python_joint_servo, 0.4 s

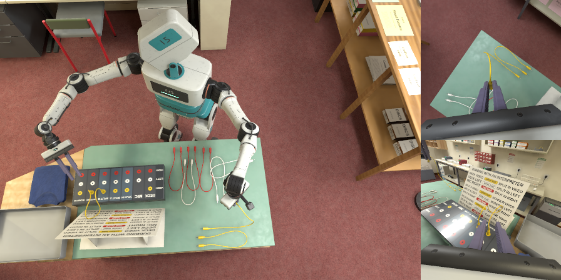R joints 88 49 -75 57 -51 61 -57, 693 -256 199, 50 72 -49, 82 -57 0, 26. L joints 117 45 -92 45 -96 113 66, 542 493 257, 4 12 -99, 93 -36 0, 11. Torso joints 355. Base. Camera 780 437 1507, -35 -11 -93, -36 93 2
right.servo_j([1.533, 0.848, -1.315, 0.998, -0.882, 1.057, -0.993])
right.gripper.move(0.026)
left.servo_j([2.036, 0.777, -1.601, 0.781, -1.673, 1.969, 1.155])
left.gripper.move(0.011)
torso.move(0.355)
base.move(0.000, 0.000, 0.000)

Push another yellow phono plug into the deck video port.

right.servo_j([1.533, 0.849, -1.315, 0.999, -0.882, 1.057, -0.992])
left.servo_j([2.131, 0.762, -1.609, 0.867, -1.748, 1.939, 0.942])
left.gripper.move(0.000)
